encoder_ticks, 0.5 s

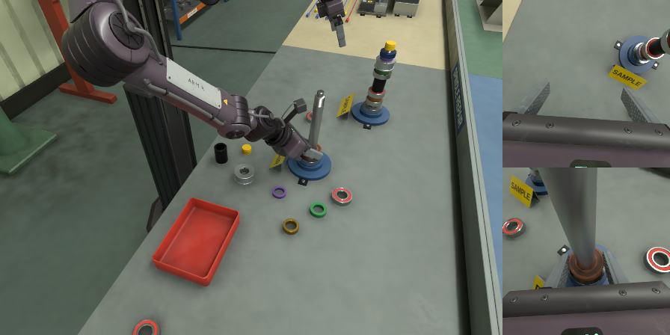R joints 46 38 -108 83 10 -7 -121, 465 -40 884, 47 61 -64, 80 -60 0, 50. L joints -18 -1 9 122 49 -83 -29, 380 364 1021, 30 17 -94, 50 -87 0, 110. Torso joints 945. Base. Camera 648 -691 1477, -35 61 -71, 88 48 -1
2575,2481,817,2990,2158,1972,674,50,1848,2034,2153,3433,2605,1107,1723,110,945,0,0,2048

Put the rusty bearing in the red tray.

2599,2514,823,3057,2136,1942,675,40,1846,2029,2156,3435,2604,1109,1719,110,946,0,0,2048
